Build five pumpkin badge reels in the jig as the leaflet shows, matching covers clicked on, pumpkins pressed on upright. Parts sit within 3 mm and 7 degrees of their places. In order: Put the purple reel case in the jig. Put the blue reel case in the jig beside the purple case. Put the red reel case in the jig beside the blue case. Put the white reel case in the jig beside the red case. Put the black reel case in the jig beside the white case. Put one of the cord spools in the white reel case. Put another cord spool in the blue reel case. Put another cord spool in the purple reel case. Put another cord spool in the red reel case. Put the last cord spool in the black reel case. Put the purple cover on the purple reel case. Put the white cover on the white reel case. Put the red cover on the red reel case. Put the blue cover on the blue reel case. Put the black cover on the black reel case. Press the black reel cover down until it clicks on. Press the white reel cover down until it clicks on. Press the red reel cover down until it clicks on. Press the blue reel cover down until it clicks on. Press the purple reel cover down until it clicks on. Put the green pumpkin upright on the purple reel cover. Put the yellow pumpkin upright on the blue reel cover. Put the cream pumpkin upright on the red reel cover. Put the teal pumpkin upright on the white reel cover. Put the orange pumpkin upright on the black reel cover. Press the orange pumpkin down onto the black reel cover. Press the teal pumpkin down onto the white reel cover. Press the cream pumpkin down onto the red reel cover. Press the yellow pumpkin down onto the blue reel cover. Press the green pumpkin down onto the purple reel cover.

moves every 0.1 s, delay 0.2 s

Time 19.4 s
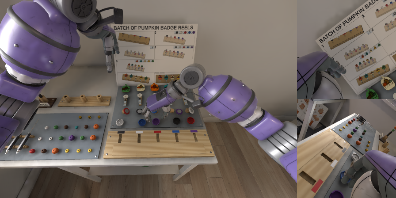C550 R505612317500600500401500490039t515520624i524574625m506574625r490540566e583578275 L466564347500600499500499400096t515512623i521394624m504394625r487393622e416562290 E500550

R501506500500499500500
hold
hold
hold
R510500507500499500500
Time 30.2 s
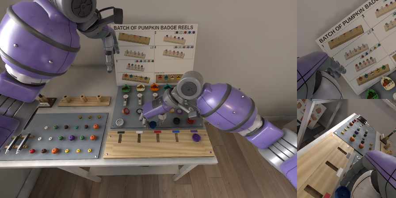C550 R504613309500600501400500495026t515525624i524566626m507566626r490541560e585581270 L466564347500600499500499400096t515512623i521394624m504394625r487393622e416562290 E500550

R536500481499502500500
R525501487
R511501494
R503501499
hold
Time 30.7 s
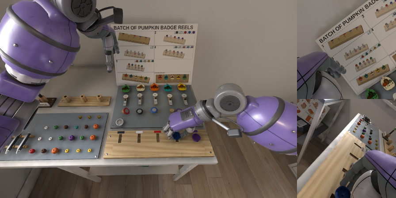C550 R524613298500600501400500498026t515525624i524566626m507566626r490541560e604573254 L466564347500600499500499400096t515512623i521394624m504394625r487393622e416562290 E500550

hold
R500503500500501500500
R499506501500501501500
R500507501
R500506500
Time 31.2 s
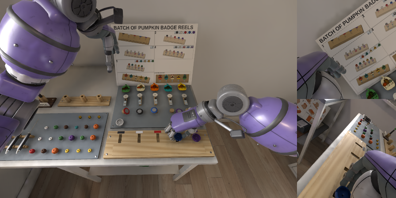C550 R525614297500600501400500499026t515525624i524566626m507566626r490541560e605573253 L466564347500600499500499400096t515512623i521394624m504394625r487393622e416562290 E500550

hold
hold
hold
Rt500503500i500498500m500499500
Rt500501500i500499500m500499500
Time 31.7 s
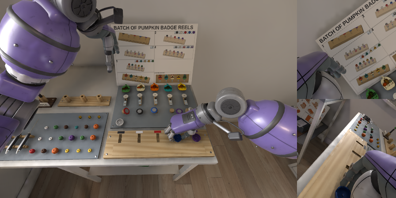C550 R525616297499600501400499499026t515525624i524566626m507566625r490541560e605574253 L466564347500600499500499400096t515512623i521394624m504394625r487393622e416562290 E500550

Rt500499500i500501500m500501500
R500499501t500498500i500502500m500502500
R500497501t500498500i500503500m500503500
R500494500t500497500i500503500m500503500
R501492501t500495500i500507500m500507500r500500502
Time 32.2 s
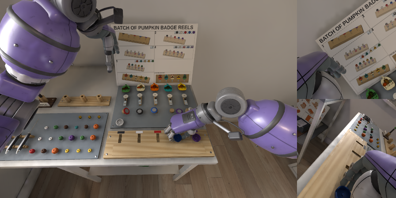C550 R525616298499600501400499499029t515523625i524568626m507568626r490541560e605574253 L466564347500600499500499400096t515512623i521394624m504394625r487393622e416562290 E500550

R503492504t500497500r500499504
R512496514t500498500i500504499r500499504
R522499524r500500503
R530500532r500500502
R533501536
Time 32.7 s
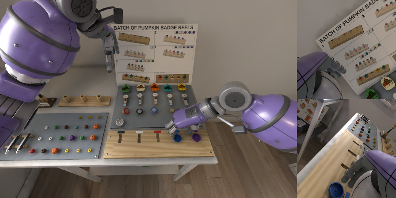C550 R528613302499600501400499499040t515519625i524575626m507575626r490540564e605572254 L466564347500600499500499400096t515512623i521394624m504394625r487393622e416562290 E500550

R530504533500500499500
R523506526
R513504515
hold
hold
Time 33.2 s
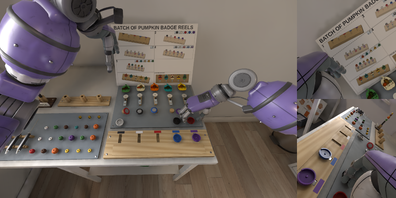C550 R543614317499600500400499499041t515519625i524575625m507575626r490540566e604570258 L466564347500600499500499400096t515512623i521394624m504394625r487393622e416562290 E500550

hold
R500505500500500499500
R500510500499500499500
R500511500499500499500
R500508500
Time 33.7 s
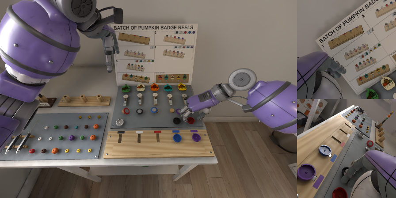C550 R543616318500600501400500499041t515519625i524575625m507575626r490540566e604570258 L466564347500600499500499400096t515512623i521394624m504394625r487393622e416562290 E500550

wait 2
R500500500
hold
Rt500503500i500498500m500496500
Rt500506500i500495500m500494500
Rm500494500
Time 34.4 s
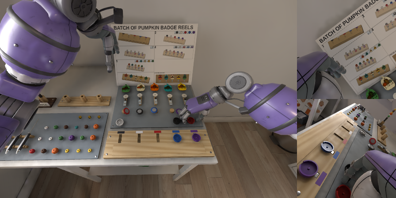C550 R543618318501600500400501499041t515519625i524575625m507575626r490540566e603572258 L466564347500600499500499400096t515512623i521394624m504394625r487393622e416562290 E500550

Rt500505500i500495500m500494500
Rt500504500i500495500m500494500
Rt500504500m500494500
Rt499500500i499495500m500499499
Rt500504499i499499500m500497499
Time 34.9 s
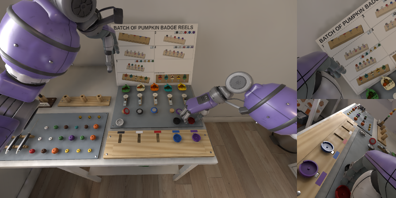C550 R543618318501600500400501499027t515525625i524568625m507566626r490540566e603572258 L466564347500600499500499400096t515512623i521394624m504394625r487393622e416562290 E500550

R500499500t500507498r500501498
R500494500t501508498i500499499m500496499r500500497
R499487500r500500497
R498484499t500505499i500497499r500500497
R495486497
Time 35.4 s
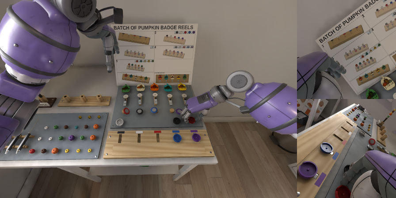C550 R543617318501600500400501499026t515526624i524568625m507566626r490540563e603571258 L466564347500600499500499400096t515512623i521394624m504394625r487393622e416562290 E500550

R483492490
R469498483
R458501476
R453500474
R450500471
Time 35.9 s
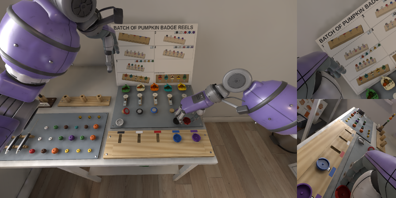C550 R534612313501600500400501499026t515526624i524567625m507566626r490541561e603571259 L466564347500600499500499400096t515512623i521394624m504394625r487393622e416562290 E500550

R451501472
R458504476
R466506481
R480504489
hold
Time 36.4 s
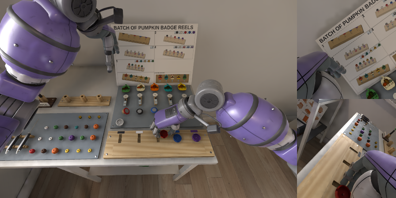C550 R510613299501600500400501499026t515526624i524567625m507566626r490541561e594579263 L466564347500600499500499400096t515512623i521394624m504394625r487393622e416561290 E500550

hold
hold
hold
R500503500502500501500
R499506500504499502500
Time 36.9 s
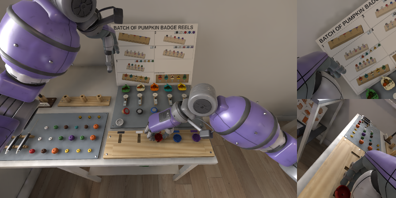C550 R506614297501600500400501499026t515526624i524567625m507566626r490541561e591581263 L466564347500600499500499400096t515512623i521394624m504394625r487393622e416562290 E500550

R499506499504499502500
R500505500
hold
R500501500
hold
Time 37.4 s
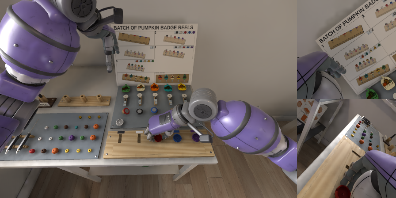C550 R506616298499600505400499498026t515526624i524567625m507566626r490541561e592582261 L466564347500600499500499400096t515512623i521394624m504394625r487393622e416562290 E500550

hold
R500501500499500500500t500503500i500499500m500498499
Rt501500500i500499500m500499500
Rt500499500i500501500m500501500
R500500500t500498500i500502500m500502500
R500497500t500497500i500503500m500503500
R500494500501500500500t500496500i500503500m500503500
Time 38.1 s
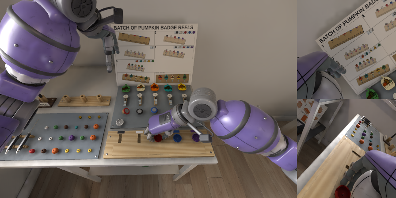C550 R506616297499600504400499498027t515525624i524568625m507567626r490541561e592582261 L466564347500600499500499400096t515512623i521394624m504394625r487393622e416562290 E500550

R499492501t500495500i500505500m500507500r500500502
R496492502m500506499r500500503
R485495507499501500500r500500504
R473500512
R464501516499502499500m499500500r500500502
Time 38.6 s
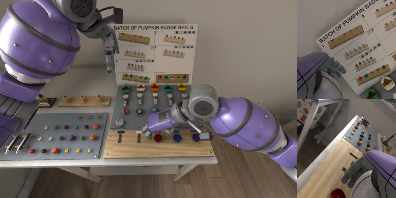C550 R505613298499600505400499498040t515519624i524574625m507574626r490541563e592582263 L466564347500600499500499400096t515512623i521394624m504394625r487393622e416562290 E500550

R460500518499502499500
R459500519499502500500i499500500
R458500519499502500500
R457500519499503500500
R458500518
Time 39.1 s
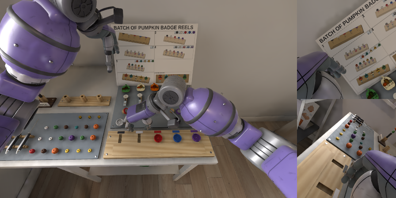C550 R485613307500600502400500502041t515519624i524574625m506575625r490541566e574585274 L466564347500600499500499400096t515512623i521394624m504394625r487393622e416561290 E500550

R465503516500502500500
R471505513500502500500
R484504507
hold
hold
